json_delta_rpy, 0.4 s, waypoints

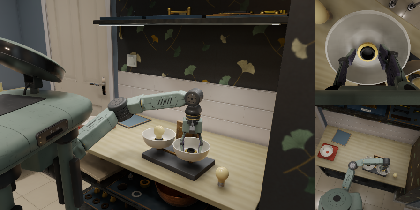R 507 -486 946, 0 0 -100, -10 99 0, 62. Base. Camera -504 -594 1455, 93 24 -29, 26 -97 1

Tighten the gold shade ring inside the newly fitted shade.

{"arm": {"position": {"x": 0.3, "y": -0.2, "z": 0.0}, "rotation": {"roll": -0.3, "pitch": 0.3, "yaw": 50.7}}}
